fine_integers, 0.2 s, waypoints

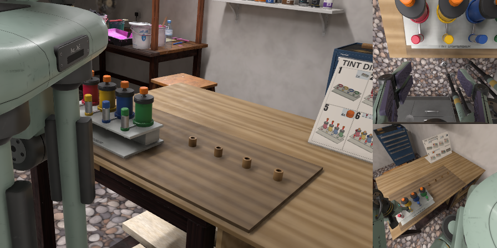R 539 42 221, 0 0 -100, -57 -82 0, 80. Base. Camera -534 -393 498, 93 6 -36, 9 -99 6
53852,4203,22135,-29956,9353,73,8022,0,0,0

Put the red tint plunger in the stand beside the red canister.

done
